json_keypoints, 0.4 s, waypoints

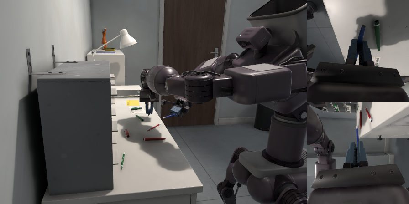R 607 -82 44, 60 80 -9, 14 -22 -96, 5. L 720 -134 42, -1 0 -100, 97 -23 -1, 10. Camera 911 946 392, -18 -95 -27, -98 18 2
{"right": {"points": [535.0, -177.7, 55.2, 605.1, -79.5, 55.8, 608.6, -84.9, 32.1]}, "left": {"points": [720.5, -134.2, 161.8, 734.5, -137.6, 41.7, 705.1, -130.8, 41.9]}}

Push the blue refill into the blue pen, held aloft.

{"right": {"points": [551.4, -167.6, 76.3, 621.8, -69.9, 74.8, 624.7, -74.4, 55.2]}, "left": {"points": [740.2, -84.7, 203.8, 747.0, -91.0, 83.7, 732.7, -77.1, 83.8]}}
